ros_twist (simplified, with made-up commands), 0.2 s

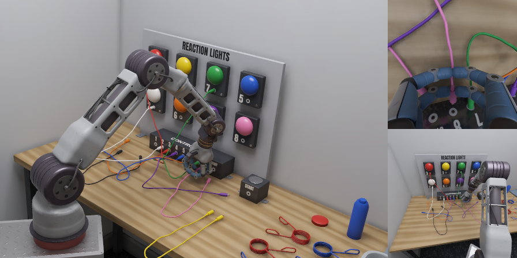R 618 -500 24, 22 16 -96, 76 59 27, 0, tips 18 -6 129, 18 6 129, -18 11 128, -18 -11 128. Base. Camera -925 -73 893, 89 -24 -39, -23 -97 8

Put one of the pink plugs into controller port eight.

twist: {linear: {x: 0.020, y: -0.025, z: -0.006}, angular: {x: 0.00, y: 0.00, z: 0.00}}
gripper: {position: 0.000}
thumb: {thumb_x: 0.000, thumb_y: 0.000, thumb_z: 0.000}
index: {index_x: 0.000, index_y: 0.000, index_z: 0.000}
middle: {middle_x: 0.000, middle_y: 0.000, middle_z: 0.000}
ring: {ring_x: 0.000, ring_y: 0.000, ring_z: 0.000}
cmd_vel: {linear: {x: 0.000, y: 0.000}, angular: {z: 0.00}}
